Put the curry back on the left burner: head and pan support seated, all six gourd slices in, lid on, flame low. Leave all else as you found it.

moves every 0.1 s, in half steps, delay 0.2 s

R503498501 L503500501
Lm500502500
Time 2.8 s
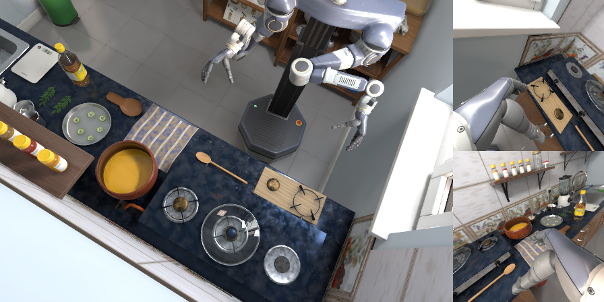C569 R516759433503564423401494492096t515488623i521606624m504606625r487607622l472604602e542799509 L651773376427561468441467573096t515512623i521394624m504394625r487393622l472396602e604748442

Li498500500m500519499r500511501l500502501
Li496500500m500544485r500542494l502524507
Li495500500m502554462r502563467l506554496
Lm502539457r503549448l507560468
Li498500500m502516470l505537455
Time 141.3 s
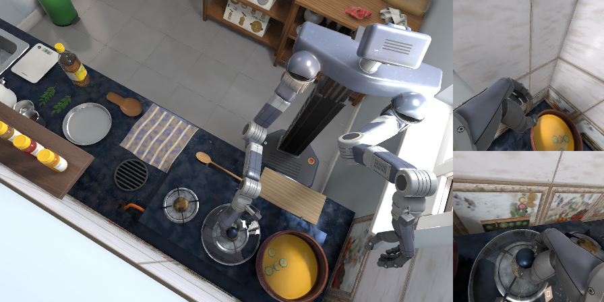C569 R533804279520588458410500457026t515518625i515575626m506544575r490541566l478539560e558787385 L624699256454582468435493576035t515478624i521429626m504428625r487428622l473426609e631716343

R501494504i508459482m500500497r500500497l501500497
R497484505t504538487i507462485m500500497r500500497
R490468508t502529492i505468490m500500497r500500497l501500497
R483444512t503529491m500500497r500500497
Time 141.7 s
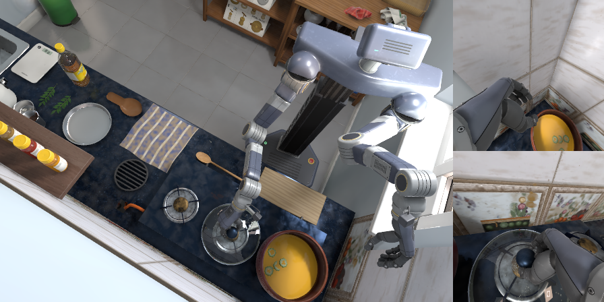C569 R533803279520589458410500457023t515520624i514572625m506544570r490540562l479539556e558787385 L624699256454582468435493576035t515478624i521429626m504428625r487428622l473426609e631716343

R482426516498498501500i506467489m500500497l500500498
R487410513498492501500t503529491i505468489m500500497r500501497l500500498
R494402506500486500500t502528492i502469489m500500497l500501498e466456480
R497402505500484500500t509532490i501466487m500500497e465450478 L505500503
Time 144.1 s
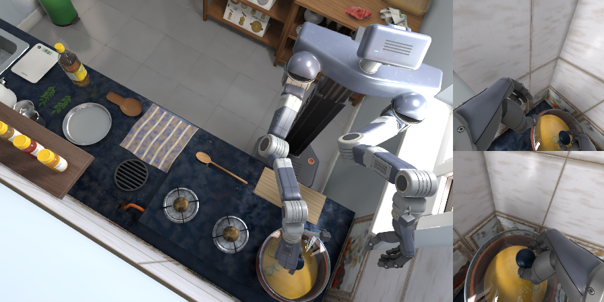C569 R588759248542589479456500410025t516518624i514570625m507545563r490543556l478542551e572749353 L624699256454582468435493576035t515478624i521429626m504428625r487428622l473426609e631716343

Rt503524494i504477493
hold
hold
R502494506t503525494i504476493
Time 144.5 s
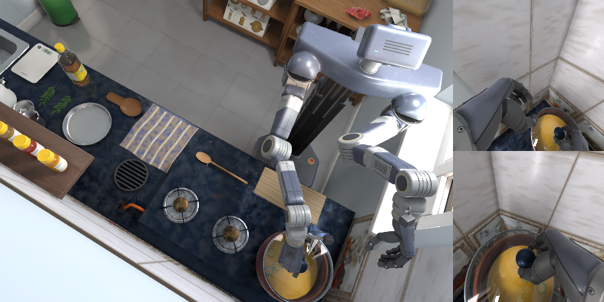C569 R589763247542588479456500410025t516518624i515570625m507545563r490543556l478542551e573751353 L624699256454582468435493576035t515478624i521429626m504428625r487428622l473426609e631716343

Rt503527493i504474492
R499500504
R496512501
R496518501t504527493
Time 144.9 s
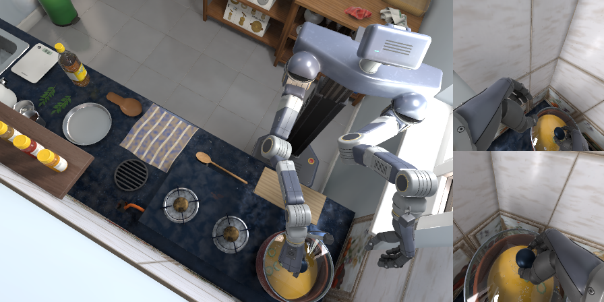C569 R589763247542588479456499410025t515518624i515570625m507545563r490543556l478542551e573751353 L624699256453582468435493576035t515478624i521429626m504428625r487428622l473426609e631716343

R499518503
R501512504
hold
hold
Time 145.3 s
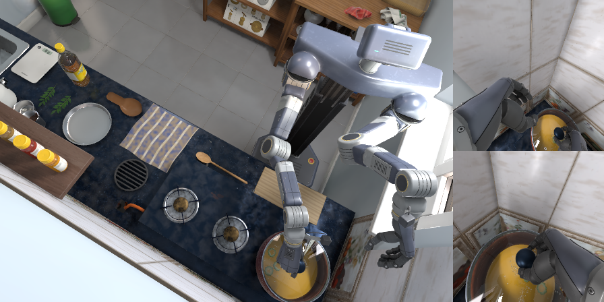C569 R589768246541589479456499410025t515518624i515571625m507545563r490543556l478542551e573753354 L624699256454582468435493576035t515478624i521429626m504428625r487428622l473426609e631716343

hold
Rt504526493i503475492
R499496504
R500498506
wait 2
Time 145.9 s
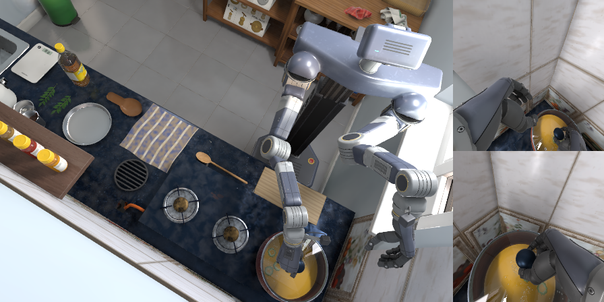C569 R589768247541588478456499410025t514518624i514571625m507545563r490543556l478542551e572754354 L624699256454582468435493576035t515478624i521429626m504428625r487428622l473426609e631716343

R499496504
hold
R501500504t503513498i502487497
Rt500501500i500500501
Rt500499500i500502500
Rt500498500i500502500
Rt500497500i500503500
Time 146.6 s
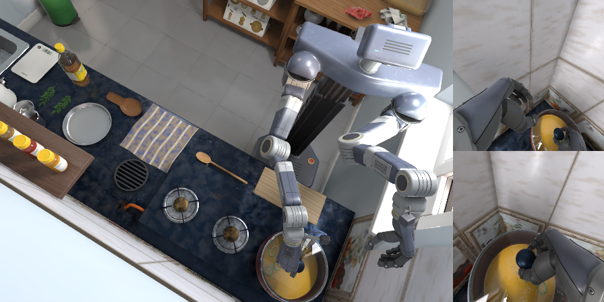C569 R589768247541588479456499410028t514516624i514573626m507545563r490543556l478542551e572754354 L624699256453582468435493576035t515478624i521429626m504428625r487428622l473426609e631716343

Rt500493500i500509500m500499503r500499502l500499501
Rt501491500i501513500m500499507r500497503l501497503
Rt501494500i501509499m500498507r500498506l500499504
Rt501493500i501509499m500500506r500499504l500499503
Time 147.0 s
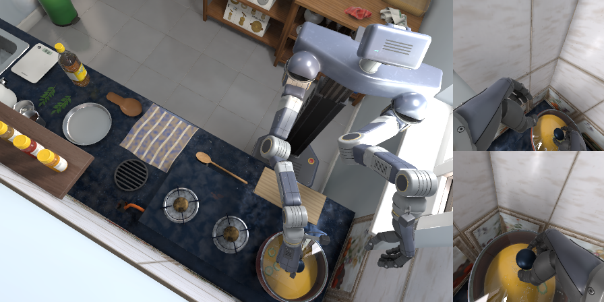C569 R588768247542588479456499410033t514513624i515578626m507544566r490541558l478540552e572754354 L624699256454582468435493576035t515478624i521429626m504428625r487428622l473426609e631716343

Rm500500505l500501504
Rt500493500i500501500r500500502l501499504
Ri500499501r500500502l501499504
R504488505t500493500r500500502
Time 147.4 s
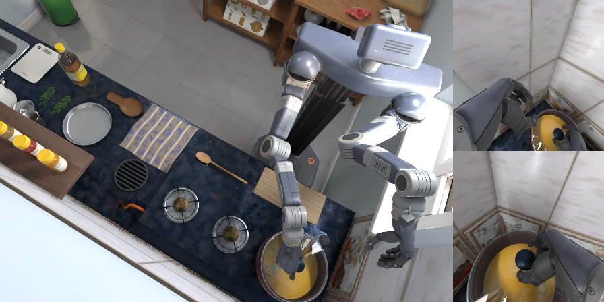C569 R588768247542588479456500410040t516510624i515587625m507543574r490540563l478539558e572753354 L624699256454582468435493576035t515478624i521429626m504428625r487428622l473426609e631716343

R504468505r500500502
R503448503t500498500r500500502
R501438504t500503500r500500502
R501448504
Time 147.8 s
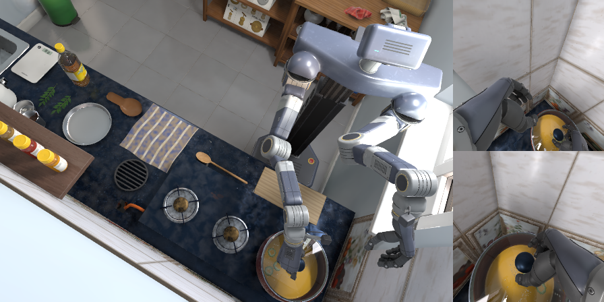C569 R589762247542588479456500410045t516504624i515586626m506543574r490540565l479539560e573750353 L624699256454582468435493576035t515478624i521429626m504428625r487428622l473426609e631716343

R501474504
hold
hold
hold
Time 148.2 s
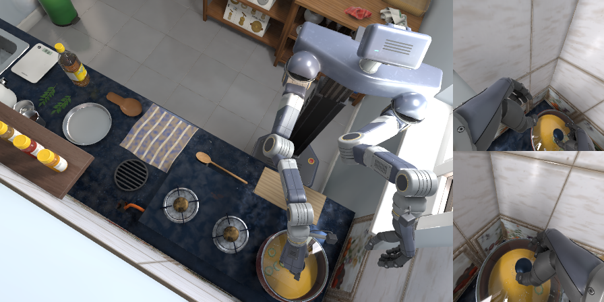C569 R589755247542588479456500410042t516507625i515586626m506543574r490540566l479539560e573746352 L624699256454582468435493576035t515478624i521429626m504428625r487428622l473426609e631716343

hold
Ri500501500m500500501
Rt499496500i502506500m499501512
Rt499489500i505513500m498514535
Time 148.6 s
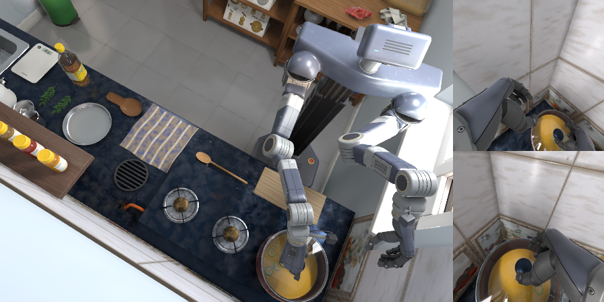C569 R589755247542588479456499410042t516507624i515586626m506543574r490540566l479539560e573746352 L624699256454582468435493576035t515478624i521429626m504428625r487428622l473426609e631716343

Rt500483499i506517499m499537546
Rt500485498i506511499m501557535
Ri504506498m502546515
Rm501527502
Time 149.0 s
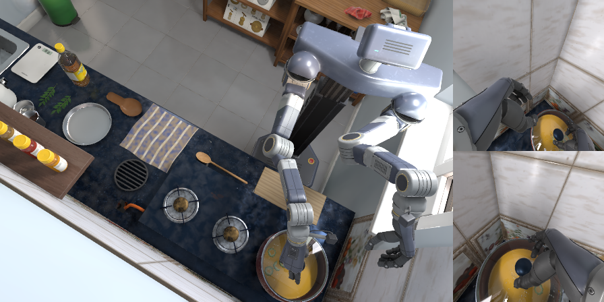C569 R589755247542588479456499410092t515490623i523604625m506590626r490540566l479539560e573746352 L624699256454582468435493576035t515478624i521429626m504428625r487428622l473426609e631716343

hold
hold
hold
hold
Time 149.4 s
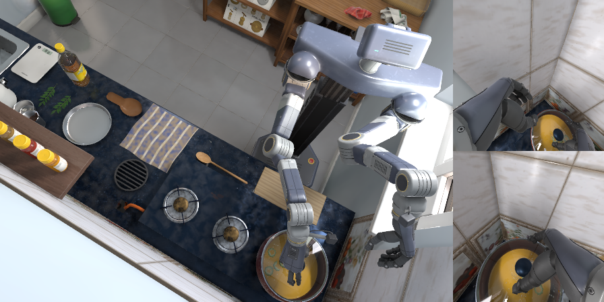C569 R589755247542588479456499410096t515488623i524602625m506606626r490540566l479539560e573746352 L624699256454582468435493576035t515478624i521429626m504428625r487428622l473426609e631716343

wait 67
R502502525499494509500t500512502i500495500m500494500e480516511
R501506548497490518500t500518502i500490500m500488500
R503510566495486523500m500489500
R503508575493482525500t500511500i500496498m500489500
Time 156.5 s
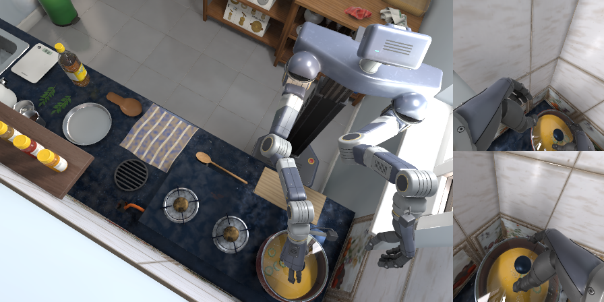C569 R588756252536591479459496409084t515498625i523596627m506600626r490540566l479539560e569750354 L624699256453582468435493576035t515478624i521429626m504428625r487428622l473426609e631716343

R503510579494482527500t500511500i500493499m500488500
R503510579495482529500t500513500i500489500m500488500
R504512577497482528500t500511500i500488500m500488500
R504512577497482528500t500509500i500488500m500488500
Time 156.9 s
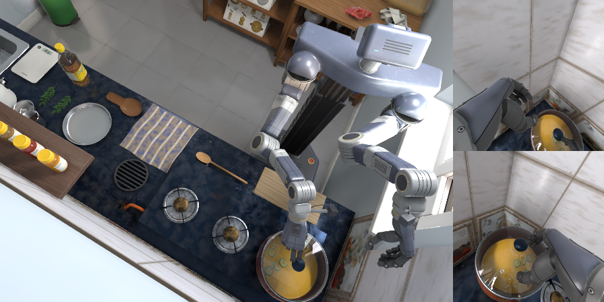C569 R588759270518596478475482405052t515516625i523583626m506583626r490540566l479539560e562763362 L624699256454582468435493576035t515478624i521429626m504428625r487428622l473426609e631716343

R504512577495482529500t500507500i500488500m500489500
R505512574495482529500t501509498i500495499m500495498r500500499l500500499
R508516571497482528500t500501500i500497500m500497500r499500500l500501500e476526535
R511520566497482528500t501509498i500494499m500495499r500500499l500500499
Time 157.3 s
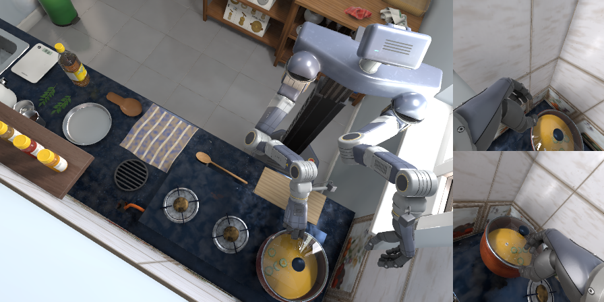C569 R588761284502597475490475404031t515525624i523571625m506571625r490540566l479539560e557771370 L624699256454582468435493576035t515478624i521429626m504428625r487428622l473426609e631716343

R515522560495482529500t502522493i499487497m500488496r500500497l500500498
R520526556495482529500t500503500i500499500m500498500r501500500l501500500
R525530551495482529500t499490502m500504502r500500502
R527534544496482527500i501506502r500500502
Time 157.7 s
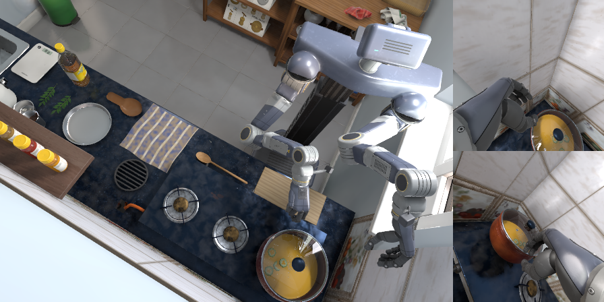C569 R591767299483593469512471405014t516536622i523565624m506565624r490540565l479539559e554778378 L624699256454582468435493576035t515478624i521429626m504428625r487428622l473426609e631716343

R531538538496482527500l500500501
R536542534495482529500i500501500e500522527
R541546529495482529500e502520525
R543550524494484527500e507522523
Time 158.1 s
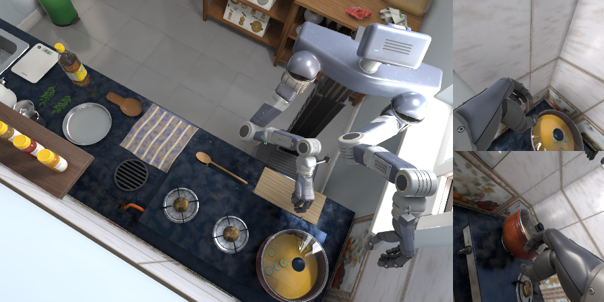C569 R597776306468587462531471409029t515525624i524569625m506569625r490540566l479539560e553783384 L624699256454582468435493576035t515478624i521429626m504428625r487428622l473426609e631716343

R549554520494484527500e511522520
R551556515495482529500
R552556512495482529500
R550558513494482527500
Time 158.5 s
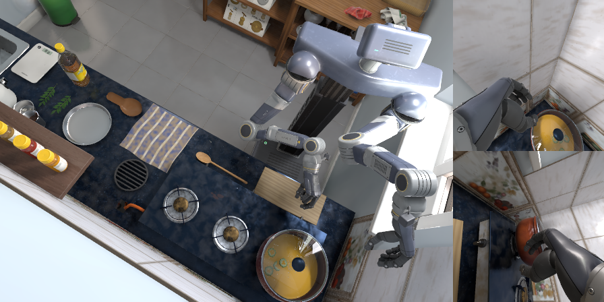C569 R606786310457578454546475415029t515525624i524569625m506569625r490540566l479539560e556788389 L624699256454582468435493576035t515478624i521429626m504428625r487428622l473426609e631716343

R551558515494482527500
R550558513494482527500e510506499
R550558513494482527500e510502492
R545558510494484527500e511500490
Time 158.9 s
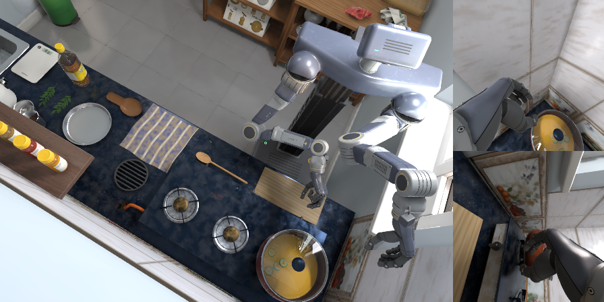C569 R618800312448564443563484424029t515525624i524569625m506569625r490540566l479539560e558791390 L624699256454582468435493576035t515478624i521429626m504428625r487428622l473426609e631716343

R537558503494484527500
R523560494494482527500
R508560487494482527500
R495554478496484527500
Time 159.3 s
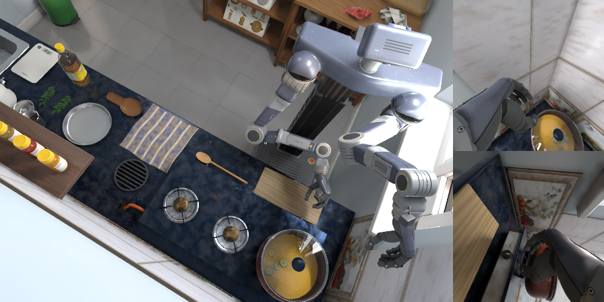C569 R625811312444551434574494433029t515525624i524569625m506569625r490540566l479539560e560791388 L624699256454582468435493576035t515478624i521429626m504428625r487428622l473426609e631716343

R491544478496486520500
R490534482496490514500
R492518490498496507500
hold
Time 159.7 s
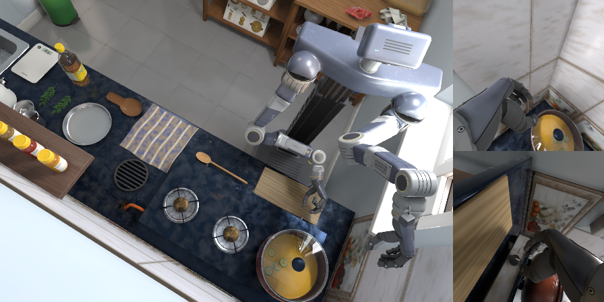C569 R623821307444539427580504441029t515525624i524569625m506569625r490540566l479539560e558789387 L624699256454582468435493576035t515478624i521429626m504428625r487428622l473426609e631716343

hold
R501498502500500500500
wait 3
R502500499
hold
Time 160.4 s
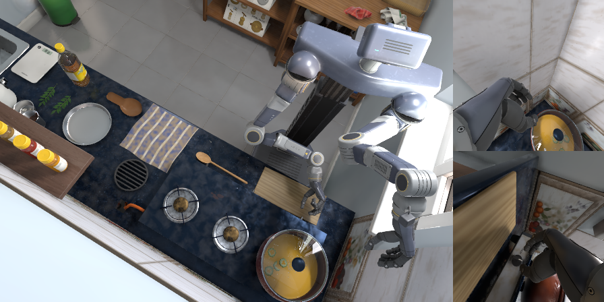C569 R623822306444539427580505441029t515525624i524569625m506569625r490540566l479539560e558789387 L624699256454582468435493576035t515478624i521429626m504428625r487428622l473426609e631716343

hold
R501498502
hold
R493504492501500504500t500503500i500499500m500498500
R483512474505498509500t501511498i500495499m500494498r500501498l500500498e496484480
R478518465506498511500t500504499i500498499m500498499r500501500l500500499e494480477
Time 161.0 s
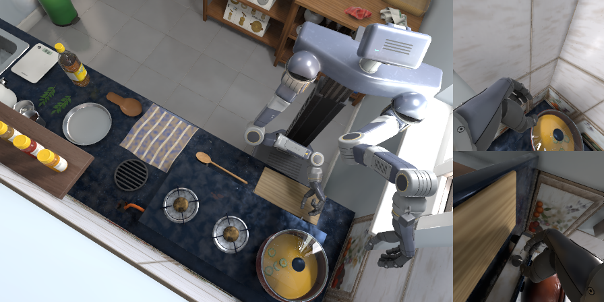C569 R622822305444539427580506441028t515525624i524569625m506569625r490540566l479539560e558788386 L624699256454582468435493576035t515478624i521429626m504428625r487428622l473426609e631716343

R478518465t501511497i499494499m500494498r500500498l500500498
R485512473t500494501i500501501m500502501r500500501l500500501
R494504489
Rt499492502m500504502
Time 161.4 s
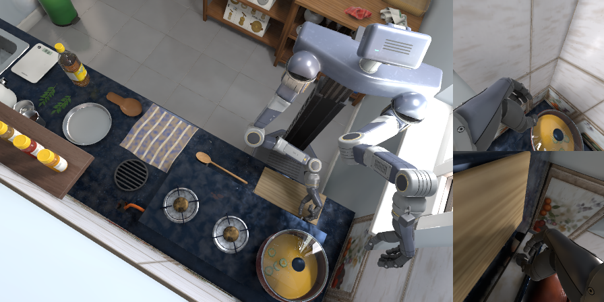C569 R618826298442538428580511442014t516534622i523564624m506563624r490540565l479539558e558786383 L624699256454582468435493576035t515478624i521429626m504428625r487428622l473426609e631716343

hold
Ri500501500
Rt500505500i500495500m500495500
Ri500495500m500494500
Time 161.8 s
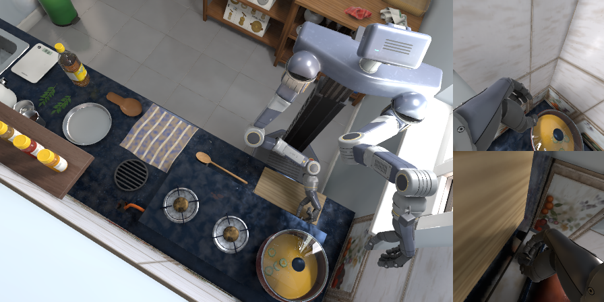C569 R617826298442538427581511442026t515526624i524567625m506567626r490541566l478539559e558786383 L624699256454582468435493576035t515478624i521429626m504428625r487428622l473426609e631716343

Rt500505500i500495500m500494500
Rt500504500i500495500m500499499
Rt500504500i500495500
Rt500504500i500495500
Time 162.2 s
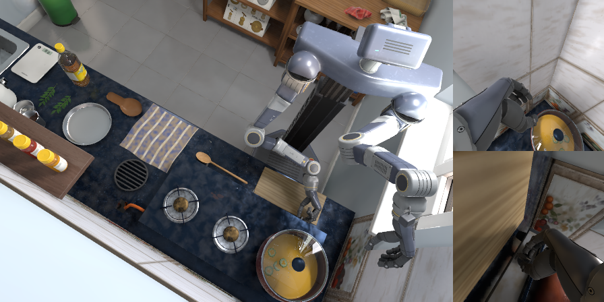C569 R618826298443538427581511442015t515532624i524561626m506564626r490541566l478539559e558786383 L624699256453582468435493576035t515478624i521429626m504428625r487428622l473426609e631716343

Rt500504500i500494500
Rt500502500i500499500
Rt501515494i498491496m500492496r500500499l500500499
Rt504531485i496483492m499484493r500500497l501500497
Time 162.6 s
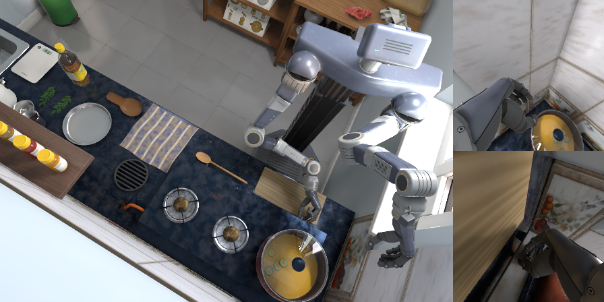C569 R618826298442538427581511442011t515535625i524558626m506564625r490541566l478539559e558786383 L624699256453582468435493576035t515478624i521429626m504428625r487428622l473426609e631716343

Rt506541476i495477489m499478489
Rr500500497l501501497
R499498503504500507500m499478489r500500497
R501500502509498516500l500500498
R503502501516498529500i494478489r500500497l500500498
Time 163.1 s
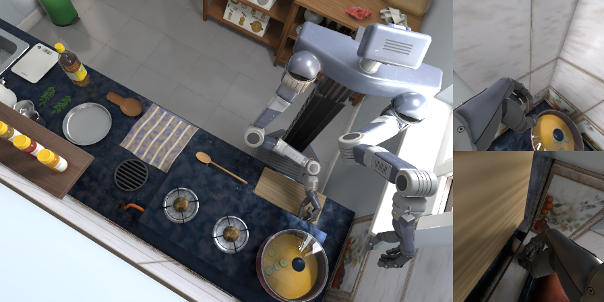C569 R618826298442538427581513443007t515537624i525556625m503563624r490541562l479540556e557785383 L624699256454582468435493576035t515478624i521429626m504428625r487428622l473426609e631716343

R504504501521496539500i494477488m505487494l500500498
R504504501524492547500t504538477i493476487m505489495r500501497l500501498
R504504501523492551500e533464445
R503504501523490551500t504539477i495475487m501491496r499501498l500501498
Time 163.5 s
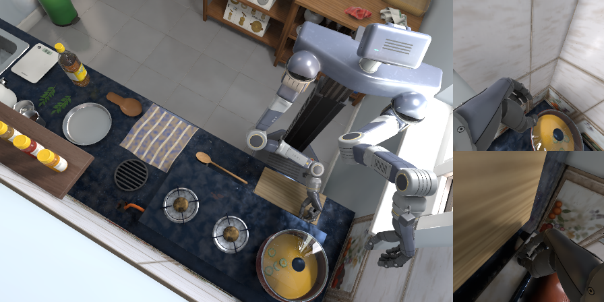C569 R618826298436530429576541449004t516538623i524557626m504556622r490541559l479540553e561780374 L624699256454582468435493576035t515478624i521429626m504428625r487428622l473426609e631716343

R503504501522490550500
R501504502520488550500
R501502502520486550500r500501499l500501499
R501502502520484550500
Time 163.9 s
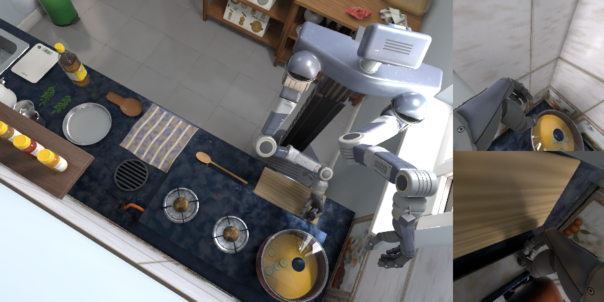C569 R618827297433516427557574464004t516538623i523558626m506556622r490542557l478541551e569774365 L624699256454582468435493576035t515478624i521429626m504428625r487428622l473426609e631716343

R498502501520482550500e533474472
R498502501522480548500
R498500501522480548500
R496500501524478547500
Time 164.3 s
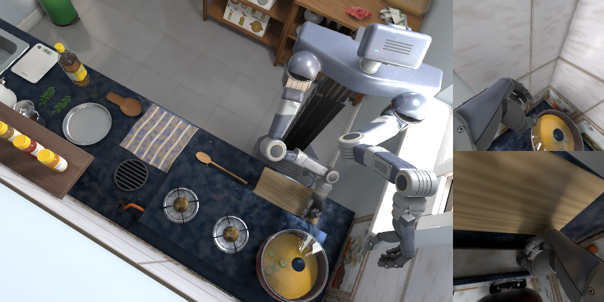C569 R618827297438505422532593481004t516538623i522558626m506556623r490542556l478542551e576769359 L624699256453582468435493576035t515478624i521429626m504428625r487428622l473426609e631716343

R496500501524478547500t503538477i496473486m500492496r500501500
R496498501526478546500
R494498502527478546500
R494496502529478543500
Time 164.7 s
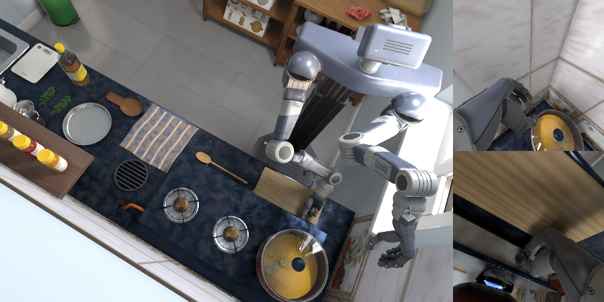C569 R618827298451500413499600501004t516538623i523558626m507556623r490543556l478542551e582766356 L624699256453582468435493576035t515478624i521429626m504428625r487428622l473426609e631716343

R494496500529480543500e522478489
R494496500529480543500
R494494500531480545500
R496494499533482544500
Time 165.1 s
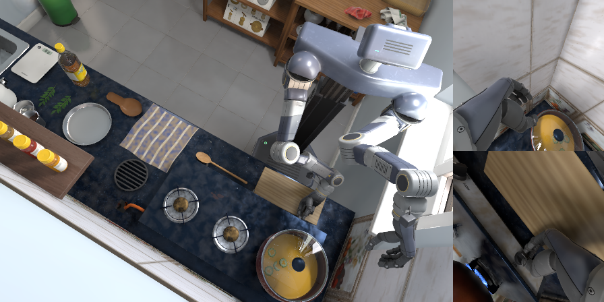C569 R618828298464506407465592520004t516539623i523558626m507557623r490543556l478542550e587762354 L624699256453582468435493576035t515478624i521429626m504428625r487428622l473426609e631716343

R495492497533484542500
R495492497533486542500
R497492497533486544500t502538478i496475488
R496492495531488545500
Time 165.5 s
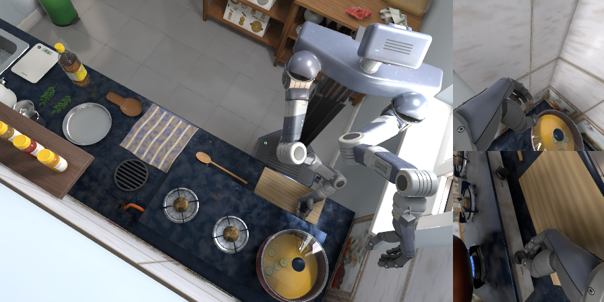C569 R617828298472522406433565535004t516538623i523558625m507556623r490543556l478542550e593760353 L624699256453582468435493576035t515478624i521429626m504428625r487428622l473426609e631716343

R496492495531488545500
R498492494531488545500e545498502
R498494494529490545500e550502505
R498494494527490546500
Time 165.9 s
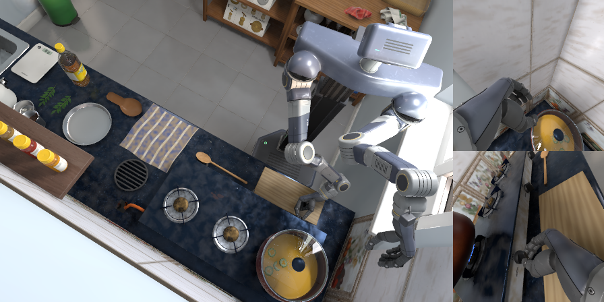C569 R617828298470535411414530541004t516538623i522558625m507556623r490543556l478542550e602760353 L624699256453582468435493576035t515478624i521429626m504428625r487428622l473426609e631716343

R500494494527490546500
R500494494528492548500t502539477m499493497
R500494494526490548500
R500494494521492537500
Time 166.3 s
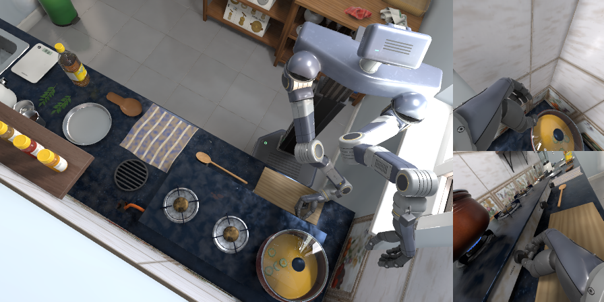C569 R617828298462540417408495540004t516538623i521558625m507556623r490543556l478542550e613763357 L624699256453582468435493576035t515478624i521429626m504428625r487428622l473426609e631716342

R498494494510494518500
hold
hold
R499498503500500500500
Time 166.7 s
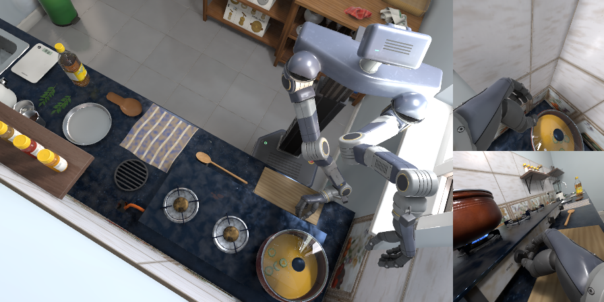C569 R617828298456542421411471535004t516538623i521558626m507555623r490543556l478542550e617766360 L624699256453582468435493576035t515478624i521429626m504428625r487428622l473426609e631716342

hold
Ri497472486m499495497
hold
Rt500534481i498477489
